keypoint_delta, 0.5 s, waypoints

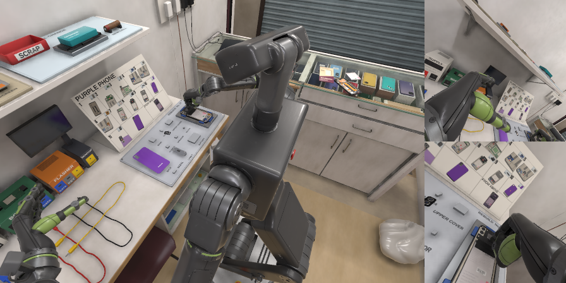R -131 736 898, -17 98 10, -87 -20 46, 0, tips 21 44 80, 17 51 126, 6 44 75, -10 40 66, -22 39 60. L -370 464 245, 19 18 97, 97 11 -21, 96, tips 15 12 123, 21 -106 124, 4 -106 125, -13 -107 122, -28 -104 102. Base. Camera 773, -1 75 66, 100 1 0

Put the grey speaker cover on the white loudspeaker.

R500491500501500501501500501t500500500i501497499m500500500r500500500l500500500 L500500499501500501501500501 B500500500
